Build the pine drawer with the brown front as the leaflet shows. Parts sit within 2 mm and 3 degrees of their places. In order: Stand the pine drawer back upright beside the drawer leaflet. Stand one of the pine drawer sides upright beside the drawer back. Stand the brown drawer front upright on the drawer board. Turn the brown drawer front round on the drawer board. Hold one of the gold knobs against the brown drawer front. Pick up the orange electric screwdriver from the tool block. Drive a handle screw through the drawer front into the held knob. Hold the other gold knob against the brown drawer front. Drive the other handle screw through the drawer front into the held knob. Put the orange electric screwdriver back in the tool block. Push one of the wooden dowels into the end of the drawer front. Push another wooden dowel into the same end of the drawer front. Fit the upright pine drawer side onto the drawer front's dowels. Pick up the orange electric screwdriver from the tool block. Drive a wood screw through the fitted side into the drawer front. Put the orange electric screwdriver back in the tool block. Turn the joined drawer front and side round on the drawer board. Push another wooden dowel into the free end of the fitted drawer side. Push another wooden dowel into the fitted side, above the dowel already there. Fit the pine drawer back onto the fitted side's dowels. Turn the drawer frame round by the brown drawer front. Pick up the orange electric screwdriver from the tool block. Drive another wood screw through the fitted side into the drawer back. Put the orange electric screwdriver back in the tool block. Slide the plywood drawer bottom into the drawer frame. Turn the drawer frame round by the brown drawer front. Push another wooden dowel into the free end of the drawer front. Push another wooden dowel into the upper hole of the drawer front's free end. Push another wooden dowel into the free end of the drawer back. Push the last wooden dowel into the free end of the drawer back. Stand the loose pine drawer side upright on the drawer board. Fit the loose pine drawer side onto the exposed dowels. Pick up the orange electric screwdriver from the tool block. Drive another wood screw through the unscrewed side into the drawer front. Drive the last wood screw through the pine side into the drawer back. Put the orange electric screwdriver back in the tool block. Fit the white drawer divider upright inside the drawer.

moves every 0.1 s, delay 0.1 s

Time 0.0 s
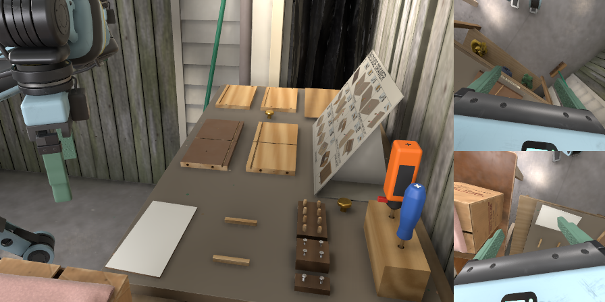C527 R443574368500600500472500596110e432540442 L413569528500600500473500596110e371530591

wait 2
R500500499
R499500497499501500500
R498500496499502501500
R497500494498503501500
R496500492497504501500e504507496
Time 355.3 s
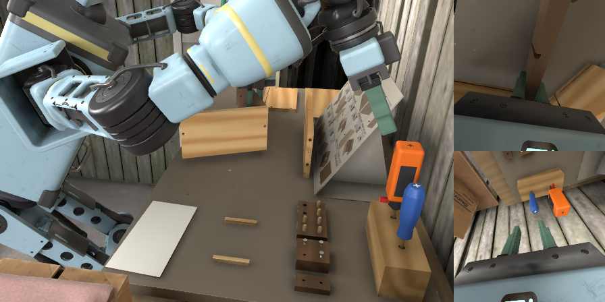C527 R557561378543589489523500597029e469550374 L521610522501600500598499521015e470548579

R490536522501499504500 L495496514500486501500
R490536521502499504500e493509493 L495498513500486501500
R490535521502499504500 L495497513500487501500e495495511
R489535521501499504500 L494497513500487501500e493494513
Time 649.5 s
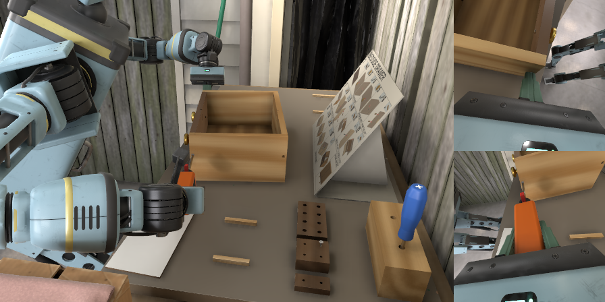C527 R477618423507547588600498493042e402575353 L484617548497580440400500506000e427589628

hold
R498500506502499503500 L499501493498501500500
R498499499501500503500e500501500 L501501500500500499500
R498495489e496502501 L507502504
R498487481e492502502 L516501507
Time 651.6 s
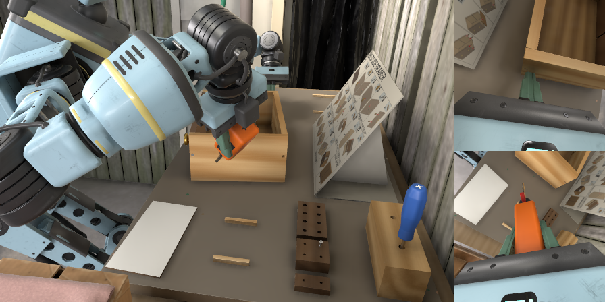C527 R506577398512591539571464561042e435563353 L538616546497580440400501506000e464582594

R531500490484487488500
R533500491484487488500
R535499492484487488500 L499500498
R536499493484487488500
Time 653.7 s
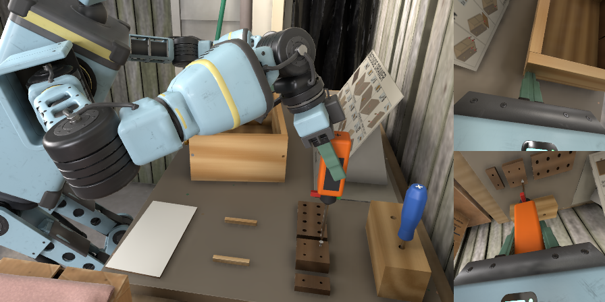C527 R547586390547588492519499598042e457560361 L538617546497580440400501506000e465582592

hold
hold
hold
R500500500
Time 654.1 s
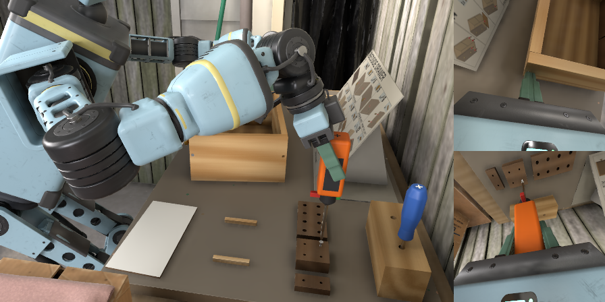C527 R547586390546588492519499598042e457560361 L538617546497580440400501506000e465582592

R500501499
R499503499
R499503500
R500503500
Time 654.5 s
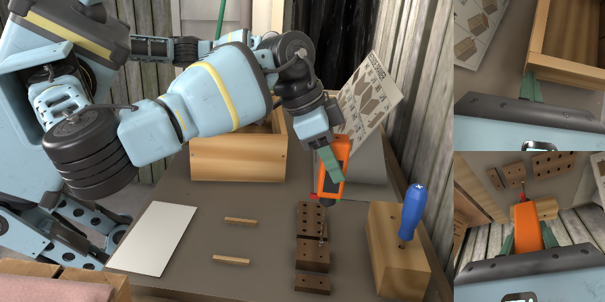C527 R547587390547588492519499598042e457560361 L538617546497580440400501506000e465582592

R500504500
R500505499
R500507499
hold
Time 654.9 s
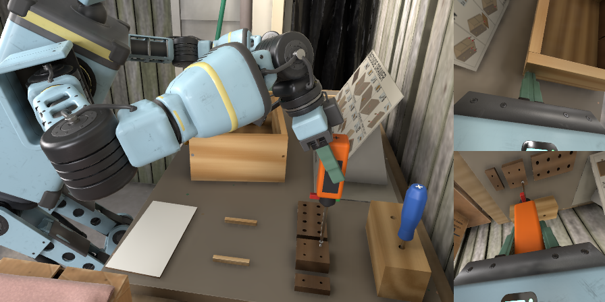C527 R547587390547588492519499598042e456560361 L538617546498580440400501506000e465582592

hold
hold
hold
hold
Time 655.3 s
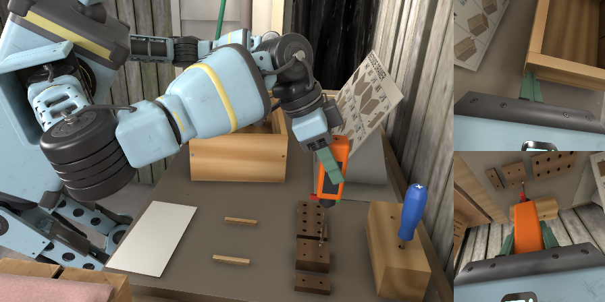C527 R547587390547588492519499598042e456560361 L538617546498580440400501506000e465582592

hold
hold
R500505500499500501500
hold
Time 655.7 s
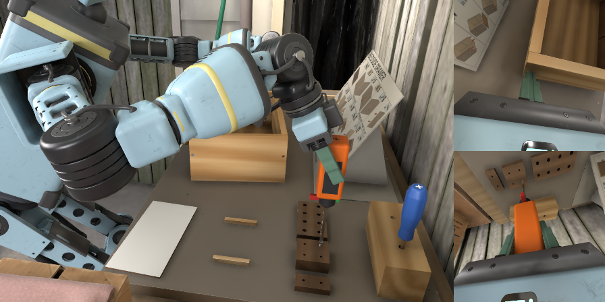C527 R547587390547588492519499598042e456560361 L538617546498580440400501506000e465582592

hold
hold
R501502499
R501498499
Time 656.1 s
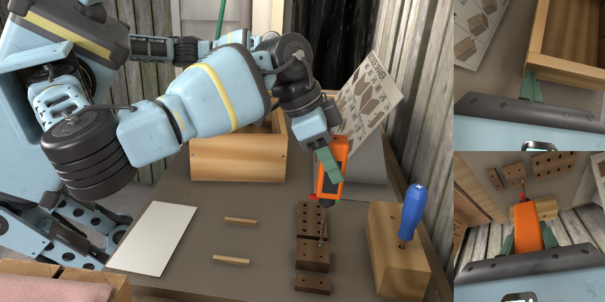C527 R547587391547588491519499598042e456560361 L538617546498580440400501506000e465582592

R500494499
R500489499
R499487500
R500487500
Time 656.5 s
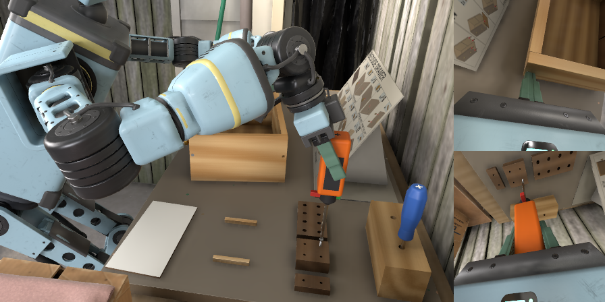C527 R547585390546588491519500598042e457560361 L538617546497580440400501506000e465582592

R500488500
R500488500
R500484500
R499481500
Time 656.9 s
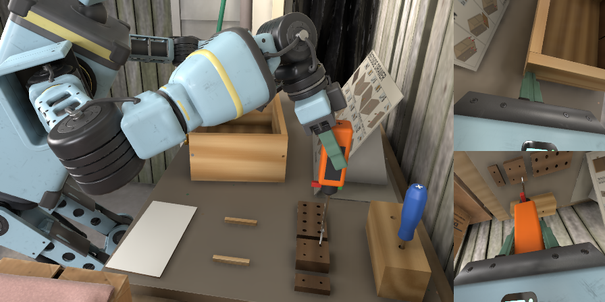C527 R547580390546588491519500598042e458559362 L538617546497580440400501506000e465582592

R499487500
hold
hold
hold
R512480503
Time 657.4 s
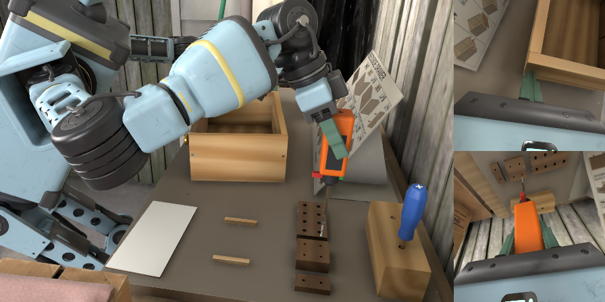C527 R547576390546588491519500598042e459557363 L538617546497580440400501506000e465582592

R525462506501501501500e528481522
R529460511505502503500e533474529
R525474513510503506500e530480529
R513500513514504509500e519494519
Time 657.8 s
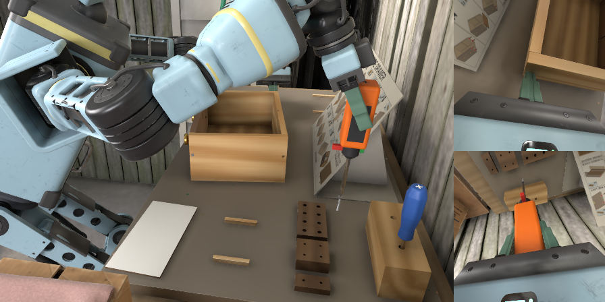C527 R557563393543590495521495598042e469551370 L538617546497580440400501506000e465581592

R500523513517505512500 L500499499
R492533510518507513500
R488529510519508513500
R486522510519508513500
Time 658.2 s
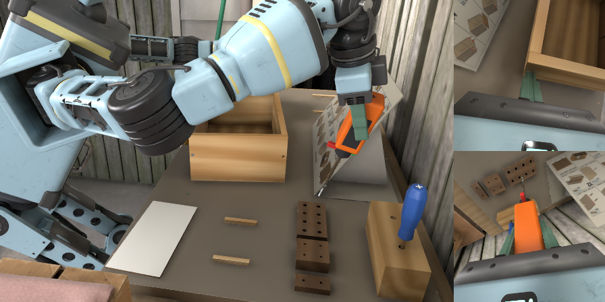C527 R557572399527595516532475591042e474551375 L539617546497580440400501506000e465582592

R485514509518509513500
R484506508517510514500
R483502507516510514500
R484499506516510514500
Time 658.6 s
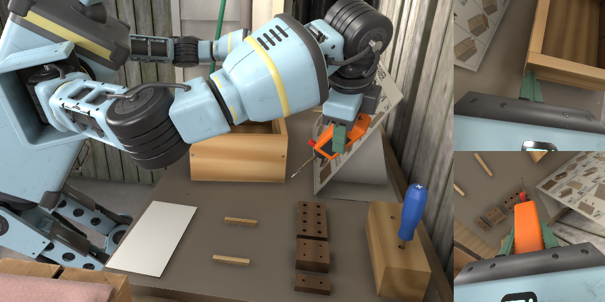C527 R551577403512592538551461577042e474556374 L538617546497580440400501506000e465581592

R484498505516511514500
R485498505515512514500e492504493
R485498503515513514500e490504490
R485500502514513514500e488507489
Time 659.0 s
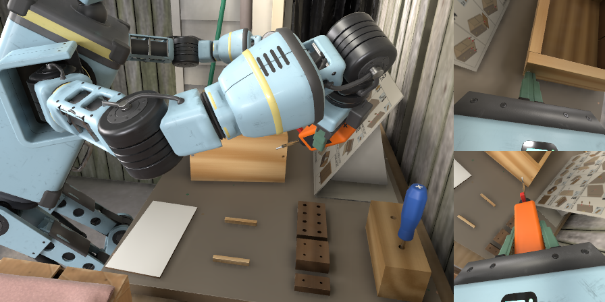C527 R544577405503582557571458557042e471558371 L539616546497580440400501506000e465581592

R486505501514513514500e487508488
R487513500514513515500
R488523498513513515500
R489535496512513514500
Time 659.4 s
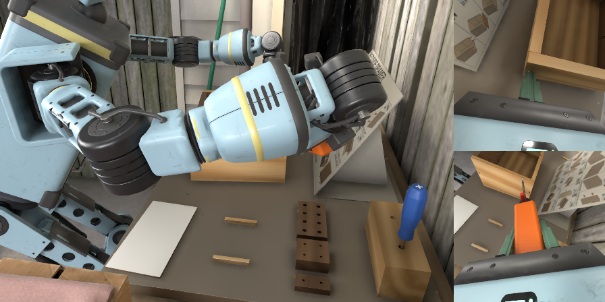C527 R538581406500569573588466532042e465562366 L538617546497580440400501506000e465581592

R490543495512514514500
R491549495512513513500
R492551495511512513500
R493552495509512512500
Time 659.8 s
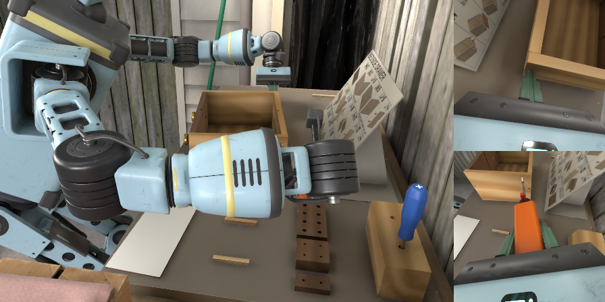C527 R534600404503555584598481509042e457568361 L538617546497580440400501506000e465581592

R494549497508511511500
R496533507506507508500
R499515517503504504500
R500503515
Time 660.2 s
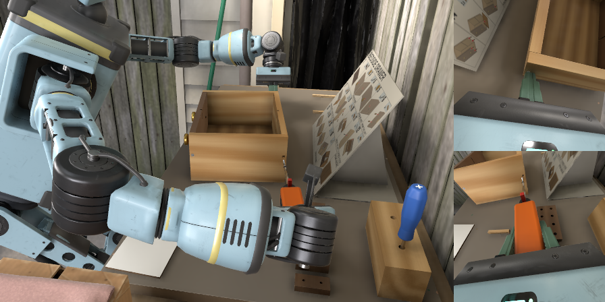C527 R532617405507546588600495494042e454573360 L538617546497580440400501506000e465581592

hold
hold
hold
R501499502501500500500
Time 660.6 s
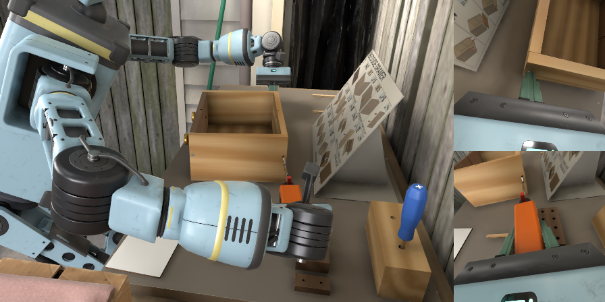C527 R532618408508547588600496493042e454573360 L538617546497580440400501506000e465581592

R502498504
R501499505
R500499504
hold
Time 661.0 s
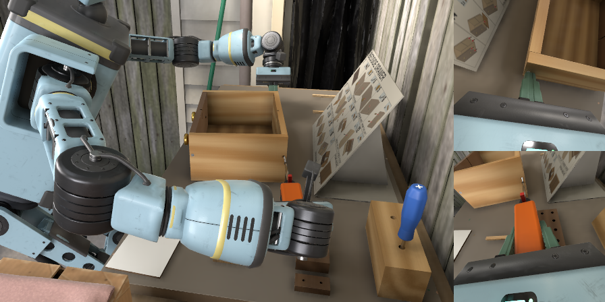C527 R533618409508546588600496493042e454573360 L538617546497580440400501506000e465581592

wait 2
R500500500
R500500501
R500501502
hold
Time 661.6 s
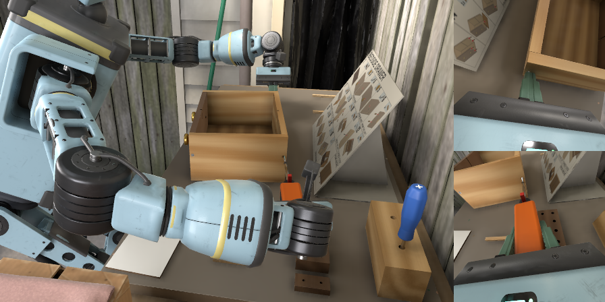C527 R533618410508546588600496493042e454573360 L538617546497580440400501506000e465581592

R500500502
R500500502
R500500503
R500500503
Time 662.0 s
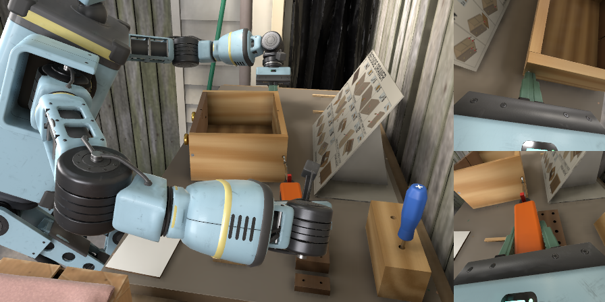C527 R533618411508546588600496493042e455574360 L538617546497580440400501506000e465581592

R500501503
R500501502
R500499503
R500498503
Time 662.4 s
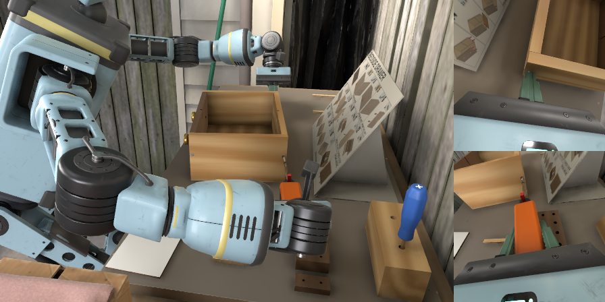C527 R533619412508546588600496493042e455574360 L538617546497580440400501506000e465581592

R500498502
hold
hold
R500499502
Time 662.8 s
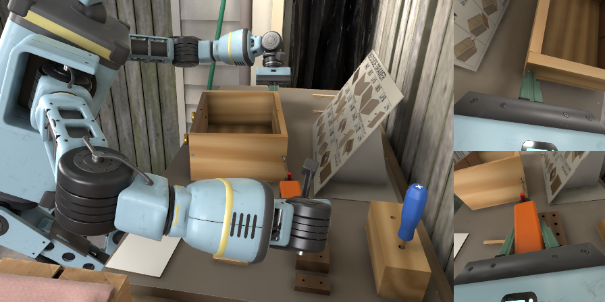C527 R533619413508546588600496493042e455574360 L538617546497580440400501506000e465581592

R500499505
R500499508e501497500 L500500497
R500499509501499499500e503497501 L500499495499500500500e501498500
R500499508 L499499493
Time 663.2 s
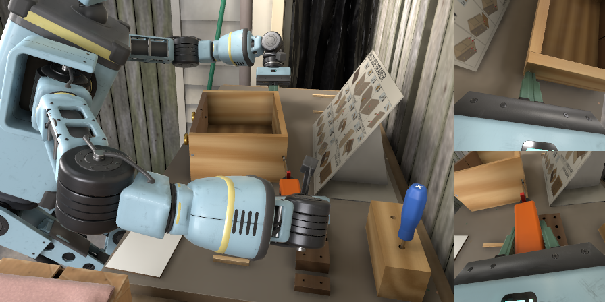C527 R533619415508546588600496493042e455573360 L539617545497580440400501505000e465582592

R500498510502499500500 L499498491498501500500
R499499512 L498500488
R500499513 L498500486497502500500
R500499514 L498499486
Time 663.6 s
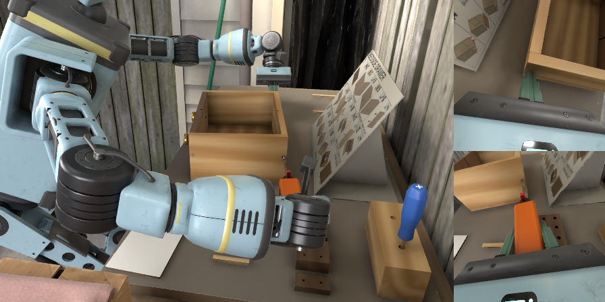C527 R533619415508546588600495494042e455573360 L539616545497580440400501505000e465581592

hold
hold
R500499514
R500498514
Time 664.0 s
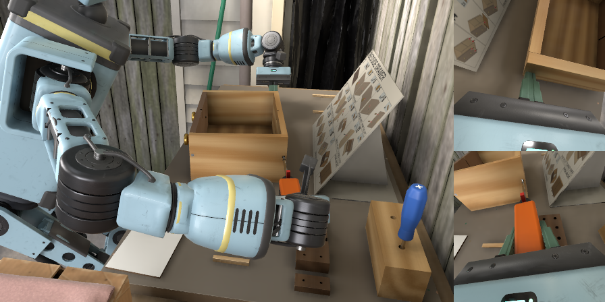C527 R533619415508546588600495494042e455573360 L538616545497580440400501506000e465581592

R500498514502499501500
R500499514
R500499514
hold
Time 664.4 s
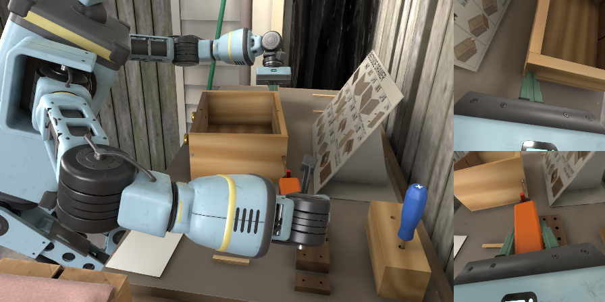C527 R533619416507546588600495494042e456573361 L538616545497580440400501506000e465581592

R500498514
hold
R500499514
R500499514
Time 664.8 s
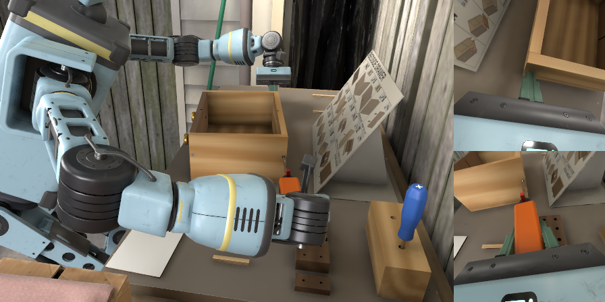C527 R533619416507546588600495494042e456573361 L538616545497580440400501506000e465581592

hold
R499498514
hold
R500499514
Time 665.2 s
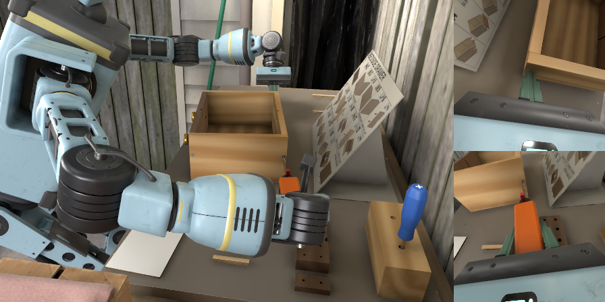C527 R533619417508546588600495494042e456573361 L539616545497580440400501506000e465581592

R500499514
hold
hold
hold
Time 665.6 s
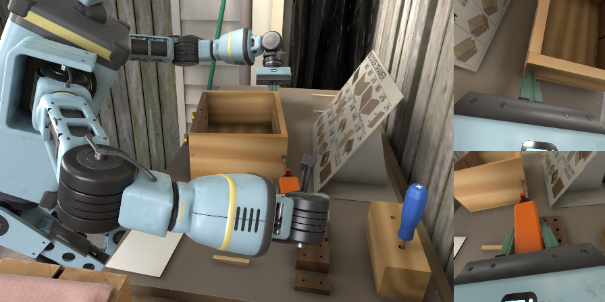C527 R533619417508546588600495494042e456573361 L539616545497580440400501506000e465581592

R500498514
hold
hold
hold
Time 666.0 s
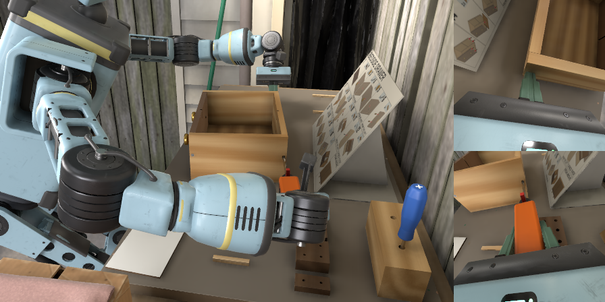C527 R533619417507546588600495494042e456573361 L538616545497580440400501506000e465581592

hold
hold
R499499512
hold
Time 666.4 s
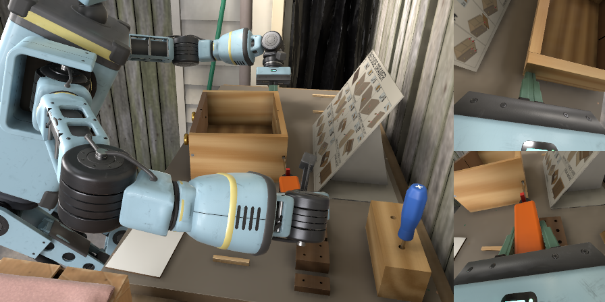C527 R533619418507546588600495494042e456573361 L538616545497580440400501506000e465581592

hold
hold
hold
hold
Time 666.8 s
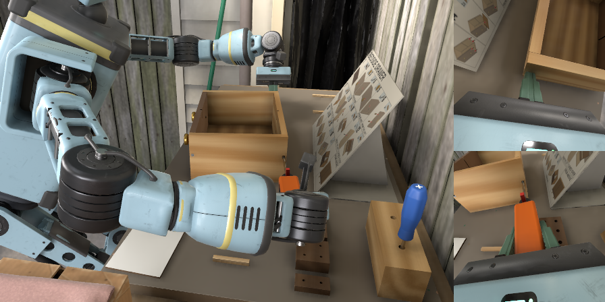C527 R533619418508546588600495494042e456573361 L538616545497580440400501506000e465581592

hold
hold
hold
hold
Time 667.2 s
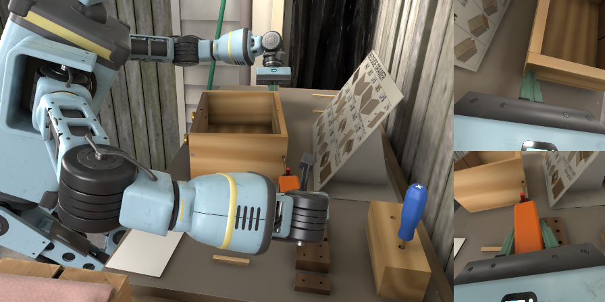C527 R533619418508546588600495494042e456573361 L538616545497580440400501506000e465581592

R499498511
hold
hold
R500499512
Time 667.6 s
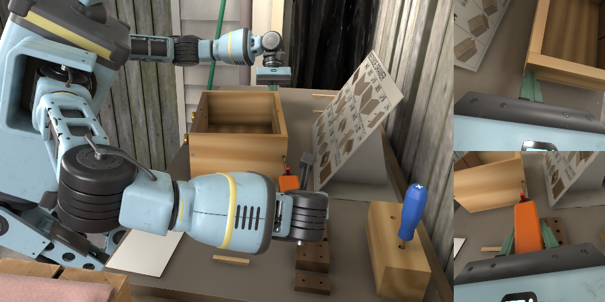C527 R533619418508546588600495494042e456573361 L538616545497580440400501506000e465581592

hold
hold
R499498512
hold
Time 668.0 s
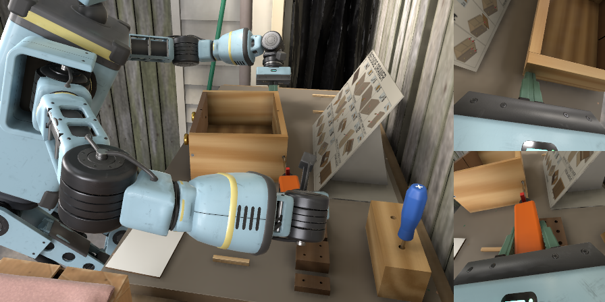C527 R533619418508546588600495494042e456573361 L538616545497580440400501506000e465581592

R499498513
hold
hold
R500499513
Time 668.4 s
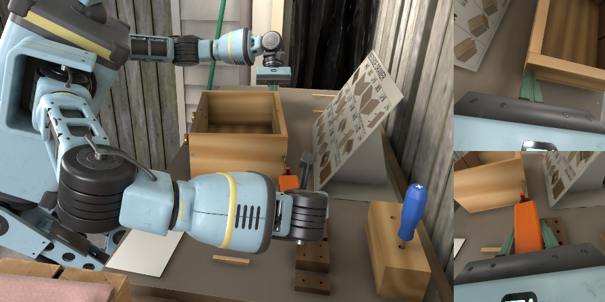C527 R533619418508547588600495494042e456573361 L539616545497580440400501506000e465581592

hold
hold
R499498513
hold
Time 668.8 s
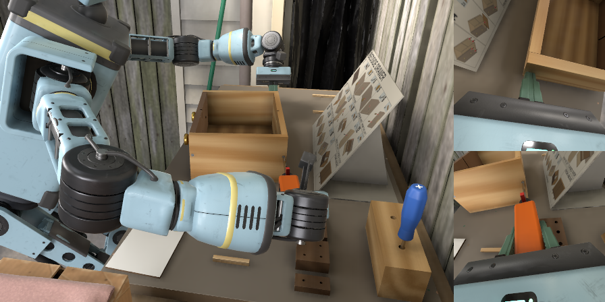C527 R534619419508546588600494494042e456573361 L538616545497580440400501506000e465581592

R499499514
hold
R500499514
hold
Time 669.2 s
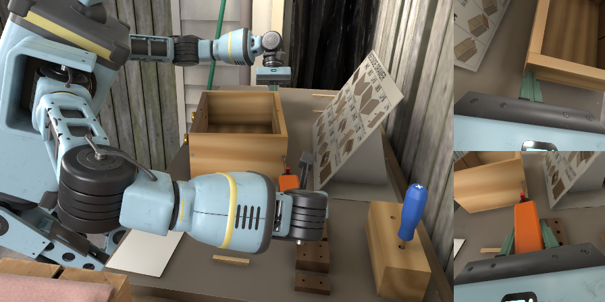C527 R533619419508546588600494494042e456573361 L538616545497580440400501506000e465581592

hold
R499498514
hold
hold
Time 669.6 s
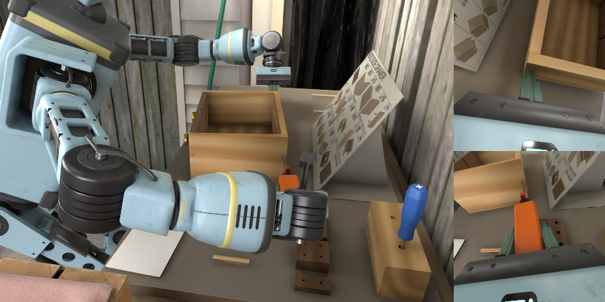C527 R533619419508546588600494494042e456573361 L539616545497580440400501506000e465581592

R500499515
hold
hold
hold
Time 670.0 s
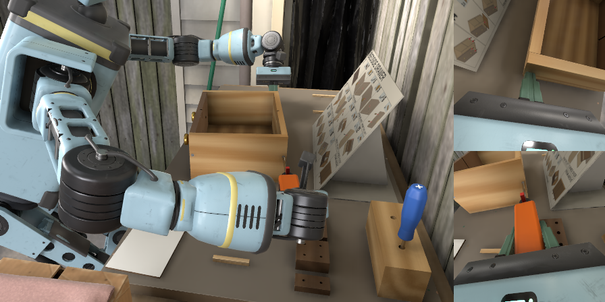C527 R534619419508546588600494494042e456573361 L538616545497580440400501506000e465581592

R499498515
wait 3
R499499514
R499499513
hold
hold
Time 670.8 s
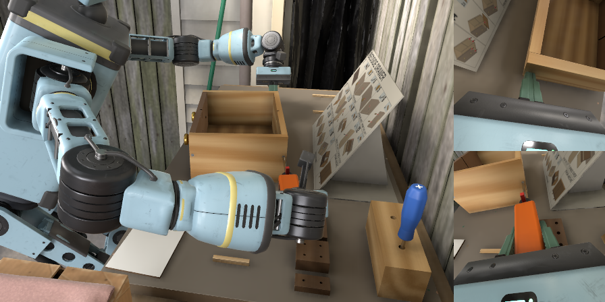C527 R533619419508546588600494494042e456573361 L538616545497580440400501506000e465581592

hold
hold
hold
hold
hold
R499499514
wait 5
R499498515
hold
hold
hold
R499499516 L498500483
R499499517503498502500 L498500481496502500500
R499499518 L498499480
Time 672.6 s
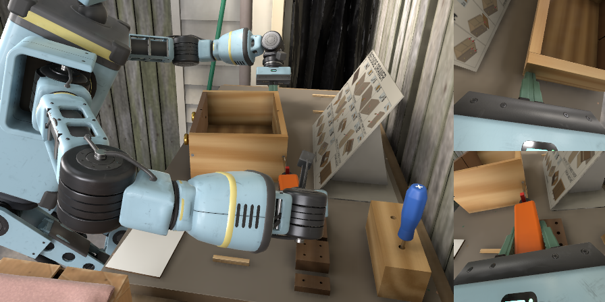C527 R533619419508546588600493494042e456573361 L539616545497580440400501505000e465581592

hold
hold
hold
hold
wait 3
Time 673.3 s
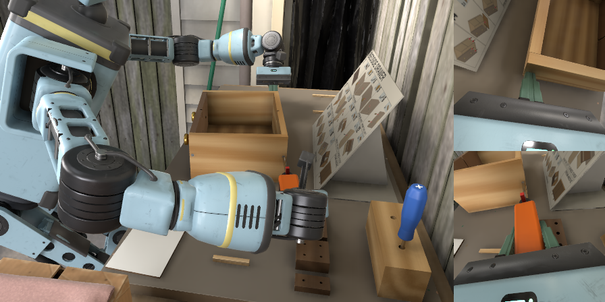C527 R534619419508546588600493494042e456573361 L539616545497580440400501506000e465581592

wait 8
R499499509502500503500 L498500490498501500500
R499498499501500503500 L499501499499500500500
R501497488500500501500 L498500507499499500500
R504495480498499498500 L498497515
R509490483492497492500 L498488519499499500500
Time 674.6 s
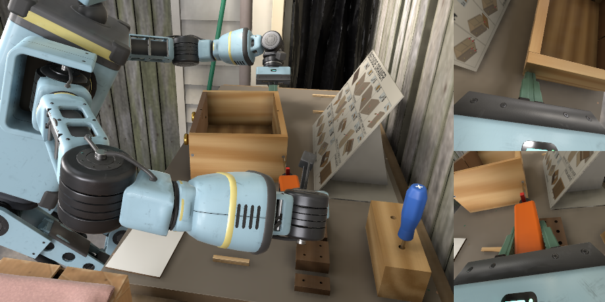C527 R534618417508547588600494494042e456573361 L538616546497580440400501505000e464581593

R516484490487494486500 L499480517
R519481493485493484500 L500485511
R520481493485493484500
R520481494485493484500
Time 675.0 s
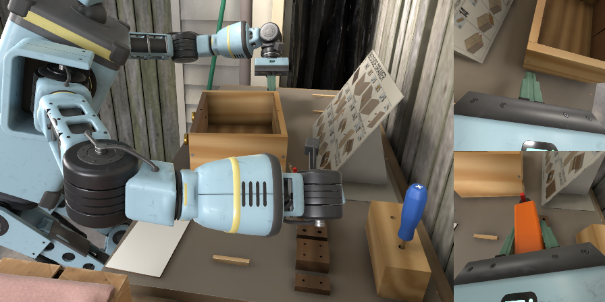C527 R539613412510559580597478504042e458571362 L538610553498580439400501504000e463578596

R520481494485493485500
R520480493485493485500
R520480494485493485500
R520480493484493485500e509488506
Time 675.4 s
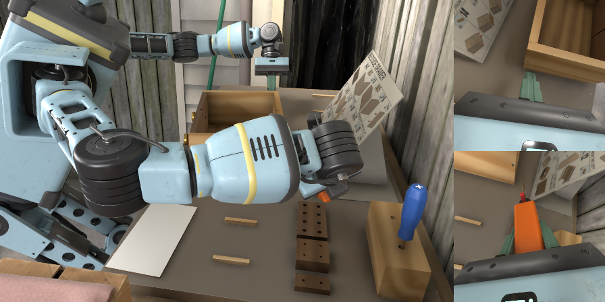C527 R548605409517573566589459522042e463568364 L538610553498580439400501504000e464578596

R520479493484492486500 L499499500
R520478493484491488500
R520480494483490489500
R520479493482490489500
